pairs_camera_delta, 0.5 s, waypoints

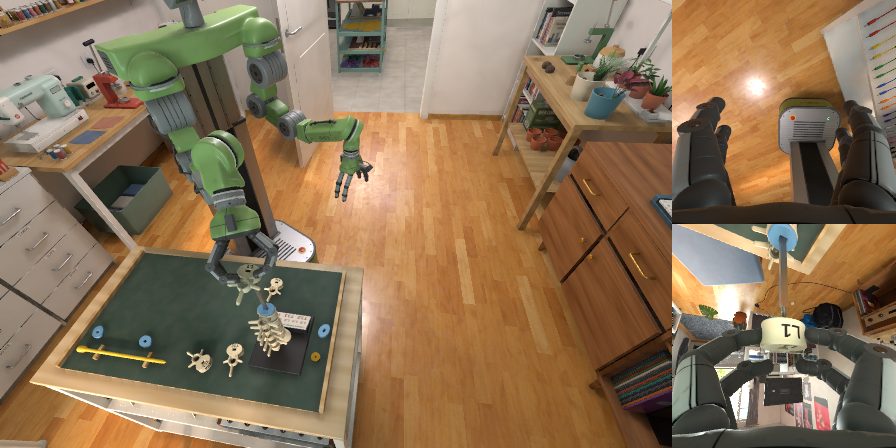R -171 113 600, 22 97 6, 96 -23 14, 38, tips 18 -26 131, 18 28 131, -18 20 128, -18 -20 128. L 65 -149 1218, 6 69 73, -63 59 -51, 126, tips 18 74 147, 18 -74 147, -18 -74 147, -18 74 147. Base. Camera 877, -6 -69 -72

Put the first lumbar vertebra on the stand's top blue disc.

R: position x=+4 y=+51 z=+55 rotation rx=-1.1 ry=+0.7 rz=+0.2 grip=-15 thumb thumb_x=+0 thumb_y=+5 thumb_z=-2 index index_x=+0 index_y=-8 index_z=-2 middle middle_x=+0 middle_y=+0 middle_z=+0 ring ring_x=+0 ring_y=+0 ring_z=+0 | L: position x=+0 y=+0 z=+0 | base forward=+0 left=+0 turn_left=+0.0
